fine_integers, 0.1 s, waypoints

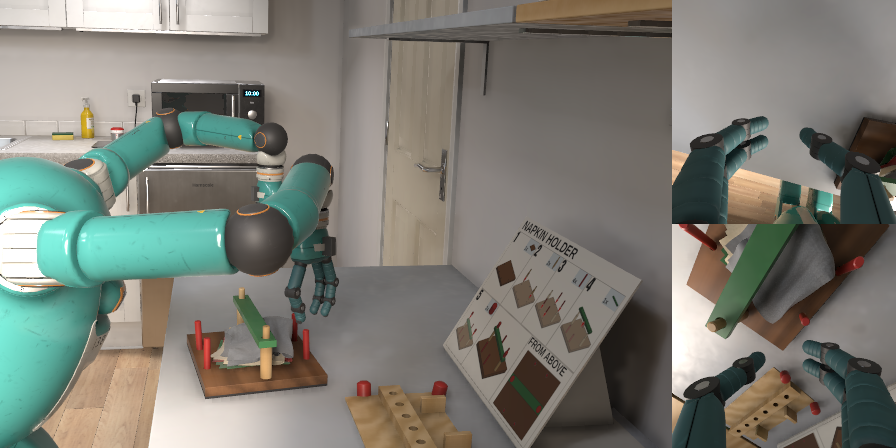R 501 -107 126, 0 -6 -100, 69 73 -4, 40, tips 0 -29 145, 12 28 147, -12 28 147. L 471 290 142, -1 0 -100, 26 -97 -1, 34, tips 0 26 146, 12 -25 147, -12 -25 146. Base. Camera 295 -1336 559, 19 96 -22, 98 -19 3
50056,-10676,12592,11524,28997,-835,4048,0,-2927,14549,1152,2822,14676,-1151,2841,14686,47069,28974,14248,-31099,-4111,163,3387,0,2599,14555,1152,-2493,14669,-1151,-2502,14627,0,0,0

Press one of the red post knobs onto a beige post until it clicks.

52833,-13061,11939,8254,30040,-1411,4063,0,-2935,14544,1152,2833,14670,-1151,2830,14692,47127,28978,14412,-31079,-4028,31,3475,0,2629,14526,1151,-2473,14679,-1151,-2518,14624,3,-44,-4
